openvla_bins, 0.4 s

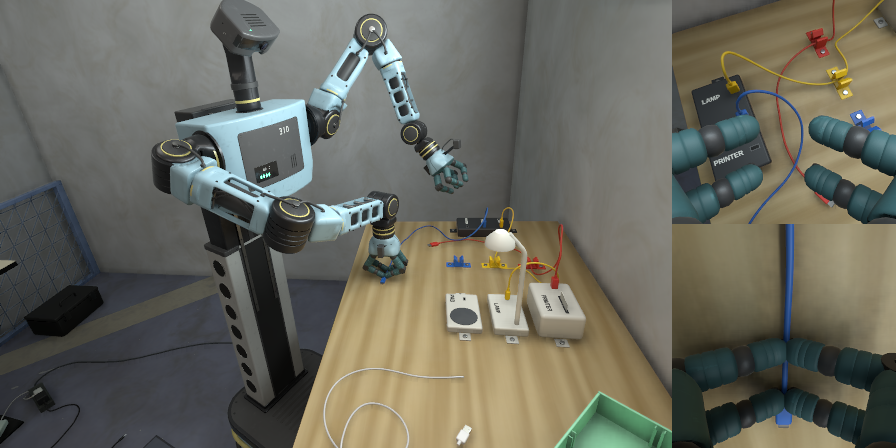R 142 148 1102, 10 90 43, 94 5 -33, 0, tips 19 -5 110, 19 8 110, -19 7 109, -19 -7 109. L 372 -102 1152, 63 77 -5, -57 41 -71, 27, tips 19 22 109, 19 -22 109, -19 -22 109, -19 21 109. Base. Camera 617, -11 -90 -43

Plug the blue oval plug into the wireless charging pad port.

128 128 128 128 128 128 0 128 129 127 128 126 127 128 126 127 128 129 127 128 128 128 128 128 128 62 128 128 128 128 128 128 128 128 128 128 128 128 128 128 128
